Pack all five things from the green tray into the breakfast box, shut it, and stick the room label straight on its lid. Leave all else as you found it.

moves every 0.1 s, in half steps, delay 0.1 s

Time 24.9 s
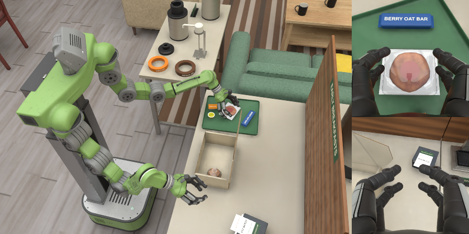C551 R507802398582558496495500400029t518477647i518522646m482522646r482477646e417828424 L560859555554574461442500419072t519545647i518457647m482442647r482557647e451817561

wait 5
Lt500501500i500505500m500506501r500495501
Lt500497500i500511499m500512501r500489501
Lt500494500i500515498m500516501r500484501
hold
Lm500515501
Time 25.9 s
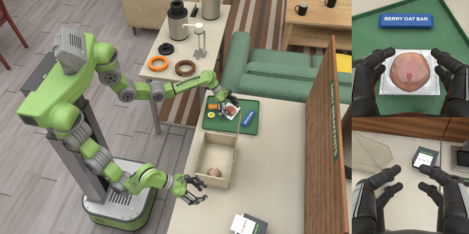C551 R507802398582558496495500400029t518477647i518522646m482522646r482477646e417828424 L560859555554574461442500419057t519541647i518468645m482444647r482556647e451817561

Li500502500
Lt500501500i500498501m500512501r500488501
Lt500500499i500499501m500514501r500486501
Lt500499500i500501500r500485501
Lt500499500m500515501
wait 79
L497472497
L496446493500498500500
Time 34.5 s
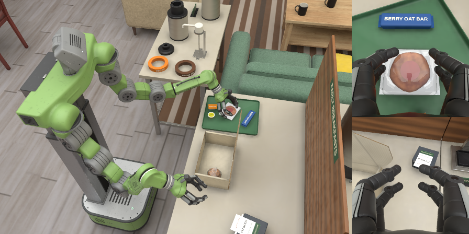C551 R507802398582558496495500400029t518477647i518522646m482522646r482477646e417828424 L560859555554574461442500419050t519539647i518472645m482444647r482556647e451817561

L490418473501494502500e497488485
L481408450503490505500e496490474
L476406428502486507500e494490464
L472418411502486507500
